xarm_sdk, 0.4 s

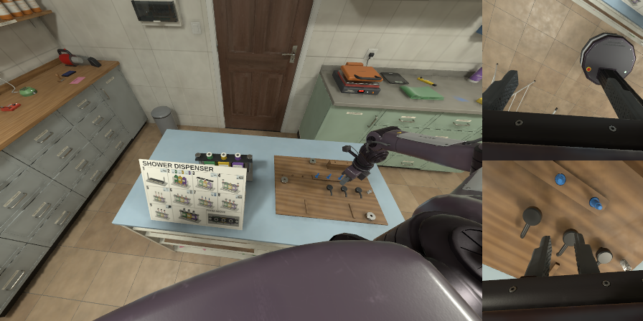R 353 -616 88, 0 0 -100, 23 -97 0, 28. L 325 482 458, 0 0 -100, 0 -100 0, 110. Base. Head -17 52. Camera 125 -24 753, 59 -18 -79, -30 -95 0
right.set_servo_cartesian([353.3, -615.5, 88.4, -179.8, 0.1, 13.3])
right.set_gripper_position(215)
left.set_servo_cartesian([325.4, 482.1, 458.1, 180.0, 0.1, 0.0])
left.set_gripper_position(850)
base.move(0.0, 0.0, 0.0)
head.move(-17.4, 51.9)

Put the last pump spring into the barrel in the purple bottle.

right.set_servo_cartesian([302.9, -710.1, 67.0, -180.1, 0.0, 12.4])
left.set_servo_cartesian([325.6, 481.9, 458.1, 179.9, 0.1, 0.0])
base.move(-0.1, 0.0, 0.0)
head.move(-17.3, 51.9)
